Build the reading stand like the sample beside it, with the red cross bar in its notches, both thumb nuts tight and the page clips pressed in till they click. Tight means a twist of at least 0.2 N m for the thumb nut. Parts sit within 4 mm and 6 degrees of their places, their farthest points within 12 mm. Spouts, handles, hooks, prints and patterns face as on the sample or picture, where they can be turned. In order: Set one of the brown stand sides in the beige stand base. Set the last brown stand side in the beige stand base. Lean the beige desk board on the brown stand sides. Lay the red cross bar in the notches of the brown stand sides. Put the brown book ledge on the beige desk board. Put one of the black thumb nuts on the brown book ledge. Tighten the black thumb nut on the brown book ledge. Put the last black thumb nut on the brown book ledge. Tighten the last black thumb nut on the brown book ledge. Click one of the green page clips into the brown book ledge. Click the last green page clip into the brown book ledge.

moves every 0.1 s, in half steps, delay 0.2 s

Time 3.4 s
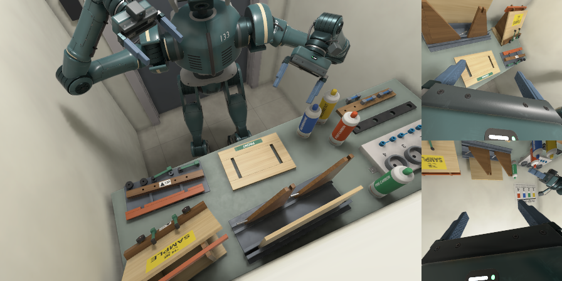C558 R462592377567545441562509578110e377623393 L551639373452559435412462530110e612663446

hold
R500496500 L500496500
R500486500e500486500 L500486500e500486500
R500474500e500474500 L500474500e500474500
R500462500e500462500 L500462500e500462500
R500452500e502454499 L500452500e499456496
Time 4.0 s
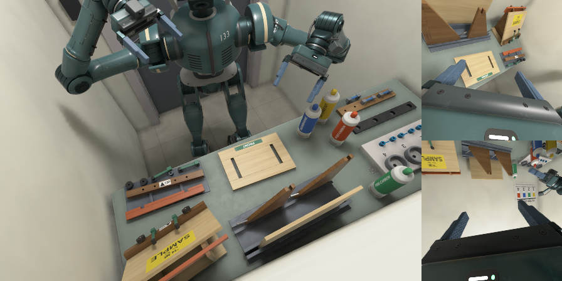C558 R462589377567545441562509578110e377620392 L551636373452559435412462530110e612660446

R500444500e504448499 L500444500e500450493
R500454500e502454499 L500452500e499454496
R500458500e502458499 L500458500e500456500
R500460500e500460500 L500460500e500458503
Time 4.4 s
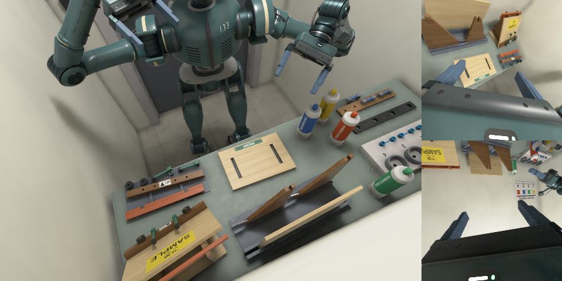C558 R461579377567545441562509578110e377610392 L551626373452559435412462530110e612650445

R500458500e500458500 L500460500e501458502
R500458500e500458500 L500458500e500460500
R500458500e500458500 L500458500e500458500
R500458500e500458500 L500458500e500458500
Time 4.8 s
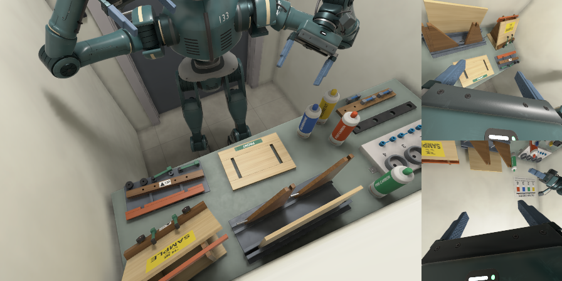C558 R461570377567545441562509578110e377601392 L551617373452559435412462530110e612641445

R500460500e498460501 L500460500e500460500
R500460500e500460500 L500460500e500460500
R500462500e500460500 L500460500e500460500
R500460500e500460500 L500460500e501460502
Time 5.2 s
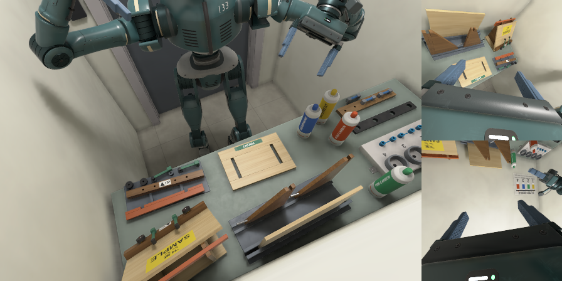C558 R461562377567545441562509578110e377593392 L551609373452559435412462530110e612633445

R500462500e498462501 L500464500e500462503
R500470500e494466502 L500472500e500466507
R500484500e494478502 L500482500e501476509
hold
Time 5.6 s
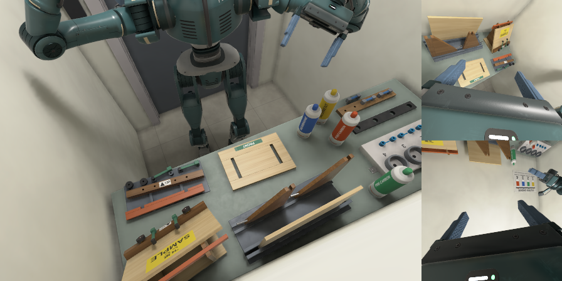C558 R462554377567545441562509578110e377585392 L551601373452559435412462530110e612625446

hold
hold
hold
hold
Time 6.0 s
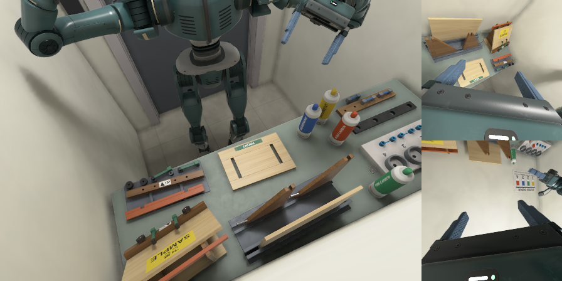C558 R461553377567545441562509578110e377584393 L551600373452559435412462530110e612623446

B503501500
B513505501
B528511503
B542516505
B551520506
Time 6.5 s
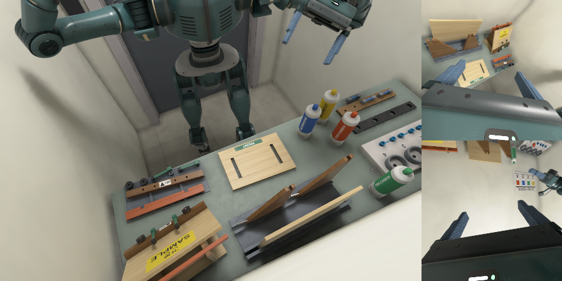C558 R464553373567544441562510578110e380584387 L554600370453559434412462530110e615623442

B556521506
B556521506
B550519505
B541516504
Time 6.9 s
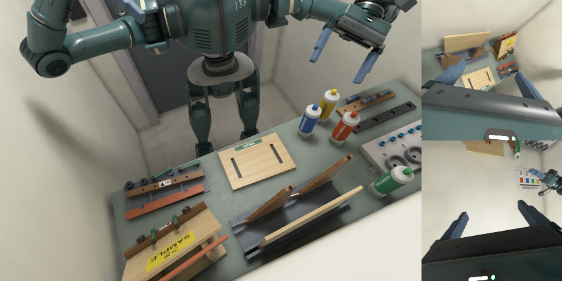C558 R479553351568545442561509579110e393584365 L569600349454559434412462528110e627623424

B528511503
B513505502
hold
hold
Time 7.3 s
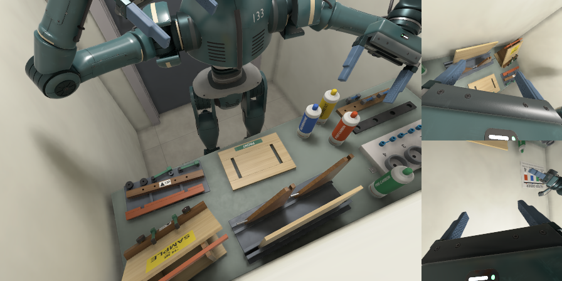C558 R487554339569545443560509579110e401584353 L577601338454559434412462527110e635623414

hold
hold
hold
hold
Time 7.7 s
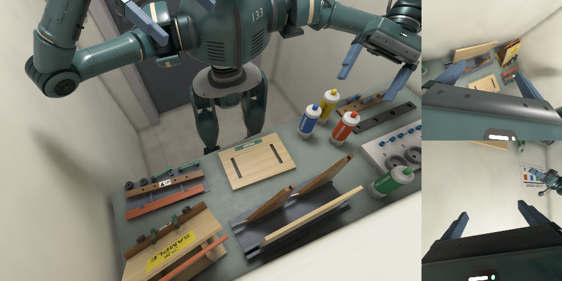C558 R487553340569545443560509579110e401584353 L577600339454559433412462527110e635623414

hold
hold
hold
hold
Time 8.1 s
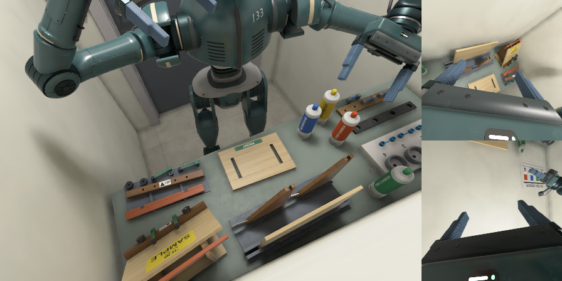C558 R487553340569545443560509579110e401584353 L577600339454559433412462527110e635623414

R504502502500498500500
R512504506502492499500
R521506512503484500500e499504498
R529508517504476499500e497506500
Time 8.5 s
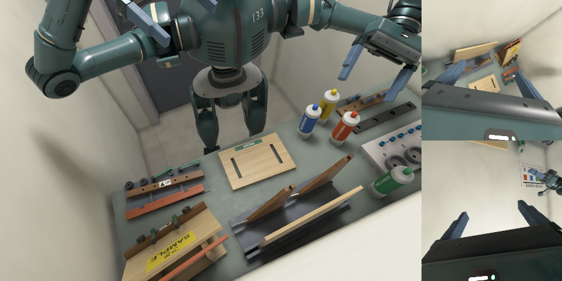C558 R488554340570545444558509581110e402584352 L577600339454559433412462527110e635623414

R534508525505470497500e499508498
R541508530505464494500e498514497
R545506537508460490500e499516496
R549500542510456486500e503516493
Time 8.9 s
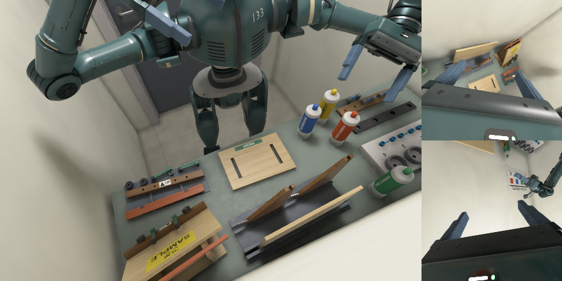C558 R495555345581545462540505591110e401586352 L577600339454559433412462527110e635623414

R548490547512454479500e503518493
R543480548515454472500e501520494
R537468542518456466500e498524494
R532454531521458456500e503524493
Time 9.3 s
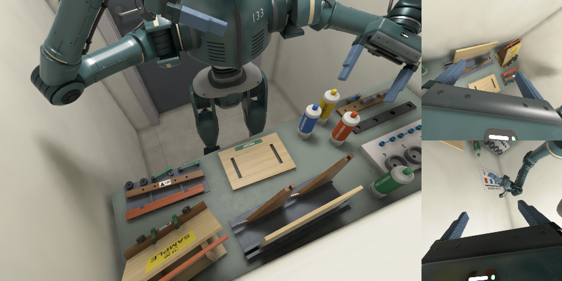C558 R505554355594534494509494599110e402589351 L577600339454559433412462527110e635624414

R523442516524466451500e499524496
R513432494528476446500e501528494
R504426468533486443500e501528494
R497430436539498441500e499532496
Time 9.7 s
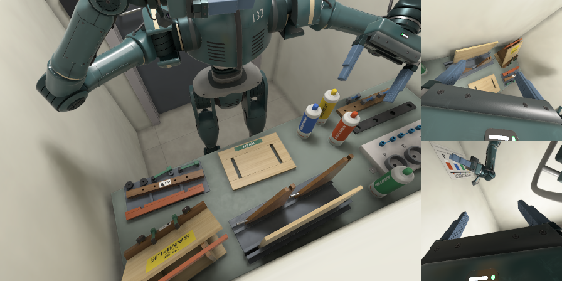C558 R510542358598500521479480596110e402594349 L577600339454559433412462527110e635623414

R490440402545512442500e500530497
R485458371549524448500e500530497
R480486346552536456500e502530499
R476520326556544468500
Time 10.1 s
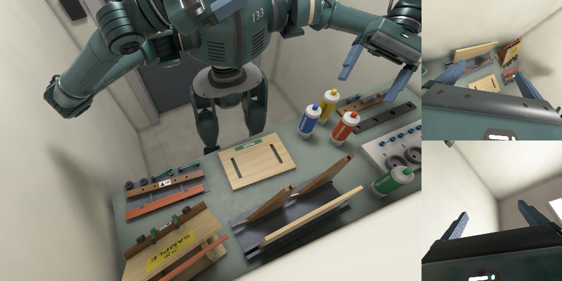C558 R508529340589456509472461588110e402600349 L577600339454559433412462527110e635623414

R471558315561552479500e500532500
R469594317562554491500e500532500
R470634328565554506500e498532501
R465662349565552516500e501528502
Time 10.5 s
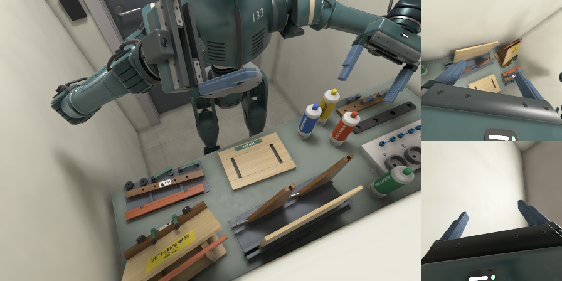C558 R503540303575449458492430571110e402607349 L577600339454559433412462527110e635624414

R463686374564546526500e496524505
R461696405565540533500e496522505
R460702435564532538500e498522504
R460698464561524542500e498518504
